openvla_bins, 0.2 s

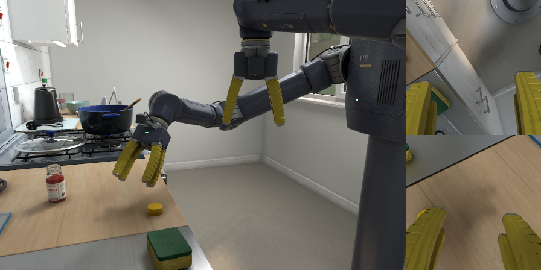R -181 116 764, -29 84 -45, -93 -14 35, 68. L 113 -28 666, 0 97 22, 99 3 -11, 93. Camera 1255, 1 -98 -22

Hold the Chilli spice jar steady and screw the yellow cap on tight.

104 121 143 109 138 139 164 105 135 132 129 58 112 207
